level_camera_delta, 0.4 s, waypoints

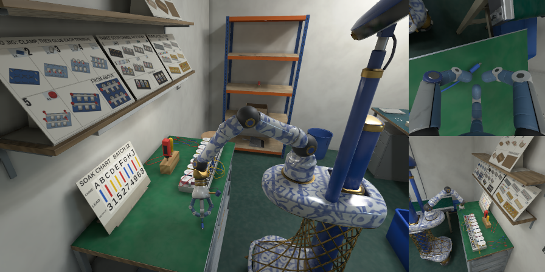R -13 792 755, 4 86 -52, -84 -26 -49, 20, tips 0 -18 133, 16 9 132, -16 9 133. Base. Camera 837, 0 43 90, 100 0 0

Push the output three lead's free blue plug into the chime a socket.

R504534494500496500501t500500500i500501500m500501500 B500500500
